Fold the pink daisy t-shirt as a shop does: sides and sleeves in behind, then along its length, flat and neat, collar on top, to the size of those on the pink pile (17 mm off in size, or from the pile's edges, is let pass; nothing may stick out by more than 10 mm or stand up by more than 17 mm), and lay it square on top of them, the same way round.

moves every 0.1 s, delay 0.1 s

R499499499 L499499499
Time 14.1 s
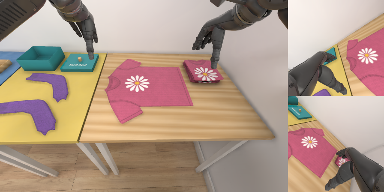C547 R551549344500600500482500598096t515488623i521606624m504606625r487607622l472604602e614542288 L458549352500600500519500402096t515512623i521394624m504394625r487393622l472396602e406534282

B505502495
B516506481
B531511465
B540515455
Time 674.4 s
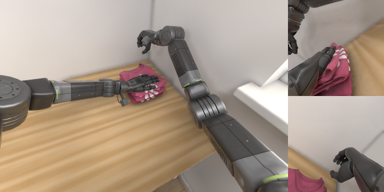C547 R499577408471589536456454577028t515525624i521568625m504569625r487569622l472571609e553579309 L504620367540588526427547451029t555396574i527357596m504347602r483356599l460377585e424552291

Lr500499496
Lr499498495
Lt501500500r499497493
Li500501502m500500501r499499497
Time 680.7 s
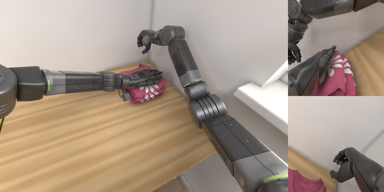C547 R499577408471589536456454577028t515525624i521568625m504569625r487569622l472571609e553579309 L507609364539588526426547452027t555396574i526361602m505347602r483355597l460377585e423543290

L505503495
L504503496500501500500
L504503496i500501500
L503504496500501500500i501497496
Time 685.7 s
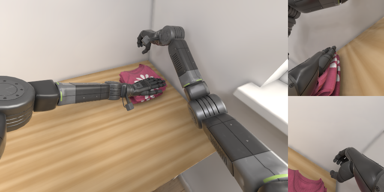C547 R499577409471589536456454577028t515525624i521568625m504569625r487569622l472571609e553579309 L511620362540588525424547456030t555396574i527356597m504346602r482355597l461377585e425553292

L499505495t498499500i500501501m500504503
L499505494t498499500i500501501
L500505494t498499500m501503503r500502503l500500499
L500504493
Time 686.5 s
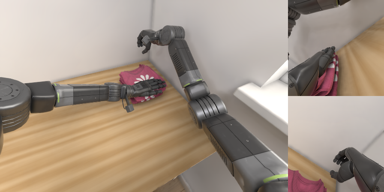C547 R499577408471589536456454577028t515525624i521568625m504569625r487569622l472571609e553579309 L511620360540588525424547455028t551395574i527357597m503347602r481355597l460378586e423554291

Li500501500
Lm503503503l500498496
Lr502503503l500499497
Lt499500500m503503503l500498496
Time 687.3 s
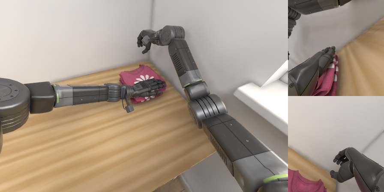C547 R499577408471589536456454577028t515525624i521568625m504569625r487569622l472571609e553579309 L511620360541588525424548455028t552395574i527356597m505347602r483356598l460376584e423554291

L500504497l500499497
L500502498499501501500t501500500r501502502l501502503
L499500498m501502502l501504507
L500499498t501501500l500503504
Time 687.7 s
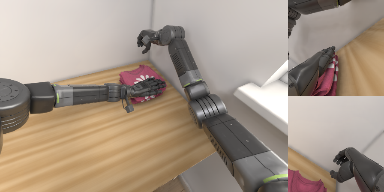C547 R499577408471589536456454577028t515525624i521568625m504569625r487569622l472571609e553579309 L511620360541588524424547455028t552395574i527356597m505347602r483355598l460374581e423554291

L499497498l500502503
L499494499t501501500m501501502r500502502l500501501
L499491499t502500500
L499488499t502500500r500501501
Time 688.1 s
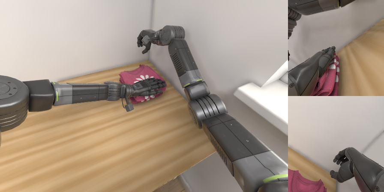C547 R499577408471589536456454577028t515525624i521568625m504569625r487569622l472571609e553579309 L511619359540588524424547455028t552395574i527356597m505348603r483357599l460377585e423552291

L499487499t502500500m500499500r500499499
L498487500m499499498r499498498
L497488501t501501500m499499498
L496490502500499500500t501501500
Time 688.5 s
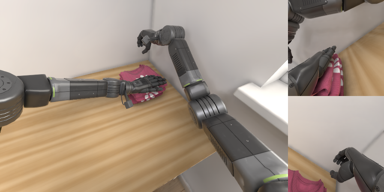C547 R499577408471589536456454577028t515525624i521568625m504569625r487569622l472571609e553579309 L511615360540588524424547455029t555396574i527356597m505348603r483356598l460377585e423548291

L494490504t501500500
L492491505500498500500
L490492505500498500500
L490493505500497500500t499500500
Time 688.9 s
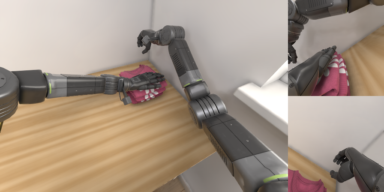C547 R499577408471589536456454577028t515525624i521568625m504569625r487569622l472571609e553579309 L508611362540588524425547454030t556396574i527356597m505347602r482355598l460377585e423545290

L490493506500497500500
L490494506
L490495505500498500500
L492495504500498500500
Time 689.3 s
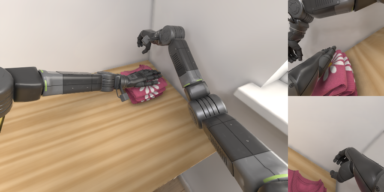C547 R499577408471589536456454577028t515525624i521568625m504569625r487569622l472571609e553579309 L505609364539588525426547451029t555396574i527356597m505347602r482355598l460377585e421543290

L495496503
hold
L499499499
hold
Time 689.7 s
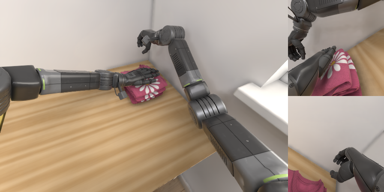C547 R499577408471589536456454577028t515525624i521568625m504569625r487569622l472571609e553579309 L503608365539589526427547450029t555396574i527356597m505347602r482355598l460377585e421542289

hold
L495497498
L489496498
L484494498
L482494497500500501500
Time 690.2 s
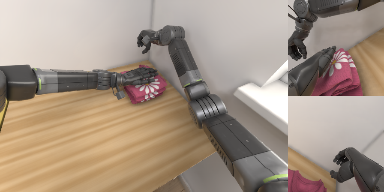C547 R499577408471589536456454577028t515525624i521568625m504569625r487569622l472571609e553579309 L500608365539588526427547450030t555396574i527356597m505347602r482355598l460377585e419541289

L479493498
L477492498499500501500
L475492499499499501500
L474492500
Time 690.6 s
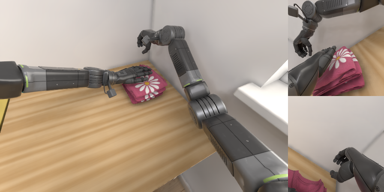C547 R499577408471589536456454577028t515525624i521568625m504569625r487569622l472571609e553579309 L492605365538589526426545450030t555396574i527356597m505347602r482355598l460377585e415538287

L473491501499500502500
L472490501
L472489502499500502500
L471490503499499502500e492494495
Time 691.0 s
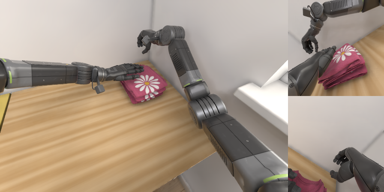C547 R499577408471589536456454577028t515525624i521568625m504569625r487569622l472571609e553579309 L482602365536590525426544449030t555396574i527356597m505347602r482355598l460377585e412533284

L469490505498499502500e492496495
L469490506498500502500e492499495
L469490507498500503500e492502496
L471489508499499503500e493503497
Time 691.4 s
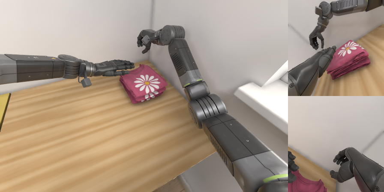C547 R499577408471589536456454577028t515525624i521568625m504569625r487569622l472571609e553579309 L470599368533591523425540448030t555396574i527356597m505347602r482355598l460377585e408531282

L472490508498499503500e495504498
L473490509498499502500e498504500
L474491509498499503500e498507501
L475491510499499503500e500507502
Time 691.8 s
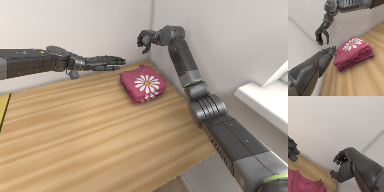C547 R499577408471589536456454577028t515525624i521568625m504569625r487569622l472571609e553579309 L459595371530593521424536446030t555396574i527356597m505347602r482355598l460377585e405531280

L478491509499499503500e501508503
L480493508498499502500e503509504
L483494507498499502500e503510504
L485494507e503510504
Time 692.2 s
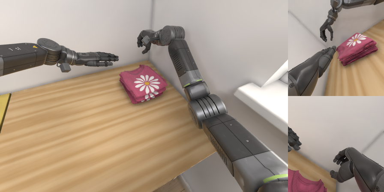C547 R499577408471589536456454577028t515525624i521568625m504569625r487569622l472571609e553579309 L450593375526595519424533444030t555396574i527356597m505347602r482355598l460377585e405533281

Le503507503
L497498500500500501500
L500498499
hold
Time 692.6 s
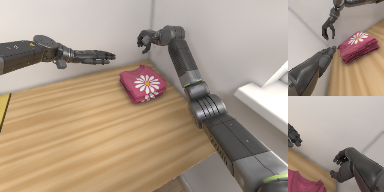C547 R499577408471589536456454577028t515525624i521568625m504569625r487569622l472571609e553579309 L447592377525595519424531444030t555396574i527356597m505347602r482355598l460377585e405536281

hold
Lt503502501i499501501
Lt518518511i498510510m499506506r501502502
Lt522546529i496523520m499519515r502511510l502503504
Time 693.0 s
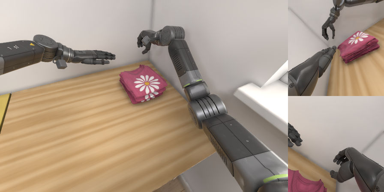C547 R499577408471589536456454577028t515525624i521568625m504569625r487569622l472571609e553579309 L447592377525595519424531444030t557398575i526357598m505347602r482355598l460377585e405536281

Lt501574543i495531522m499530518r503518515l506508509
Lt458589540i497522515m500531515r504524517l510516515
Lt444571522i498512507m500522509r503525513l509516513
Lt457538505i499508503m500516504r502518508l506510507
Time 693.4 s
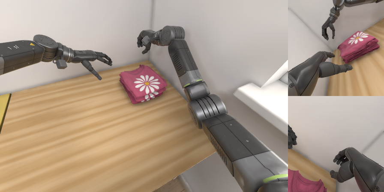C547 R499577408471589536456454577028t515525624i521568625m504569625r487569622l472571609e553579309 L447592377525595519424531444084t550483624i522387621m504381623r486378615l468389597e405536281

Lt482519497m500510502r501511504l502504503
Lt490508497
Li500501501m500502500
Ll501500500 B493500500
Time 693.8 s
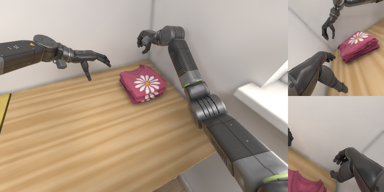C547 R499577408471589536456454577028t515525624i521568625m504569625r487569622l472571609e553579309 L447592377525595519424531444096t518511623i521394624m504393626r487393621l471396602e405536281

B481500500
B466500500
B452500501
B443500501
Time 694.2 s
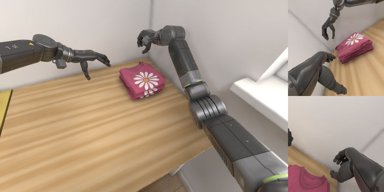C547 R499577407471589536456455577028t515525624i521568625m504569625r487569622l472571609e553579309 L447592376525595519423531444096t515512623i521394624m504394625r487393621l472397603e405535282

B439500500
B438500500
B442500501
B450500501
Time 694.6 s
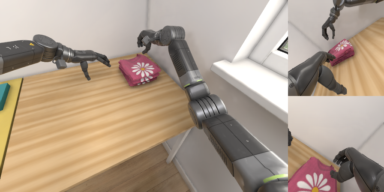C547 R499576408471589536456454577028t515525624i521568625m504569625r487569622l472571609e553580309 L447592377525595519424531444096t515512623i521394624m504394625r487393621l472397603e405535282

B461500500
B474500500
B489500500
hold
